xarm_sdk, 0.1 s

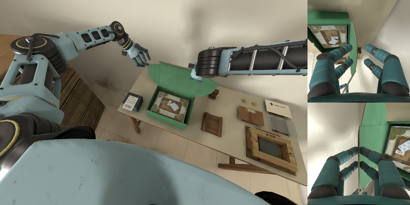R 543 -64 373, 69 -5 -72, -72 5 -70, 0, tips 19 -6 130, 19 7 130, -19 7 130, -19 -6 131. L 611 235 303, 22 -57 -79, 97 8 22, 25, tips 19 20 131, 19 -21 131, -19 -21 131, -19 20 131. Base. Camera 111 23 730, 48 15 -86, 31 -95 0
right.set_servo_cartesian([543.1, -63.9, 373.2, -135.9, -0.1, -93.8])
right.set_gripper_position(0)
right.move_thumb(18.5, -5.9, 130.4)
right.move_index(18.6, 7.0, 129.9)
right.move_middle(-18.6, 6.8, 130.5)
right.move_ring(-18.6, -6.1, 130.7)
left.set_servo_cartesian([611.3, 235.5, 303.1, 164.8, 34.8, 86.1])
left.set_gripper_position(190)
left.move_thumb(18.6, 20.4, 130.9)
left.move_index(18.6, -20.8, 130.9)
left.move_middle(-18.6, -20.7, 130.9)
left.move_ring(-18.6, 20.2, 130.8)
base.move(0.0, 0.0, 0.0)

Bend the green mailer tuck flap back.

right.set_servo_cartesian([537.5, -64.4, 341.1, -126.0, -0.4, -94.1])
right.move_thumb(18.6, 10.5, 122.1)
right.move_index(18.6, -15.0, 117.2)
right.move_middle(-18.6, -17.5, 116.3)
right.move_ring(-18.6, 18.3, 116.4)
left.set_servo_cartesian([615.6, 234.9, 301.4, 165.0, 34.8, 86.2])
left.set_gripper_position(191)
left.move_thumb(18.6, 21.4, 131.1)
left.move_index(18.6, -20.7, 131.0)
left.move_middle(-18.6, -20.7, 131.0)
left.move_ring(-18.6, 20.5, 130.9)
base.move(0.2, -0.2, 0.0)
